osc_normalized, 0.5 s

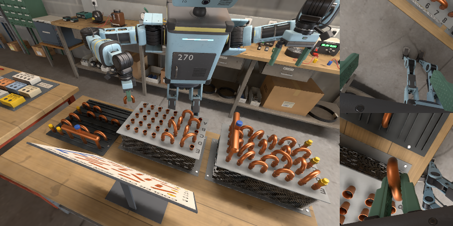R 344 -372 189, 1 0 -100, -96 -28 -1, 14. L 409 331 440, 0 0 -100, 0 -100 0, 110. Base. Camera 1027 -200 705, -74 6 -67, 4 100 5

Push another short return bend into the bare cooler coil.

[0.183, 0.492, 0.143, -0.010, -0.001, 0.567, 0.99, 0.000, 0.000, 0.000, 0.000, 0.000, 0.000, -1.00, 0.000, 0.000, 0.000]
